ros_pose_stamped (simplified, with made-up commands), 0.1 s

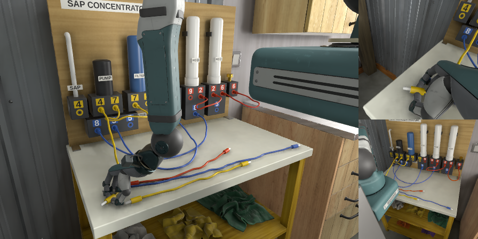R 405 369 -3, -12 44 -89, 98 19 -3, 2, tips 17 34 105, 19 59 108, 7 45 63. Camera -136 478 404, 82 -48 -32, -51 -86 1
pose: {position: {x: 0.4049, y: 0.3686, z: -0.0033}, orientation: {x: -0.622, y: -0.747, z: -0.136, w: 0.191}}
gripper: {position: 0.0021}
thumb: {thumb_x: 0.0166, thumb_y: 0.0345, thumb_z: 0.1055}
index: {index_x: 0.0188, index_y: 0.0586, index_z: 0.1078}
middle: {middle_x: 0.0067, middle_y: 0.0445, middle_z: 0.0626}

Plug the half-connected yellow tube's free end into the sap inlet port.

pose: {position: {x: 0.4053, y: 0.3692, z: -0.0035}, orientation: {x: -0.645, y: -0.706, z: -0.185, w: 0.226}}
gripper: {position: 0.0000}
thumb: {thumb_x: 0.0180, thumb_y: 0.0387, thumb_z: 0.1033}
index: {index_x: 0.0195, index_y: 0.0536, index_z: 0.1051}
middle: {middle_x: 0.0067, middle_y: 0.0446, middle_z: 0.0626}
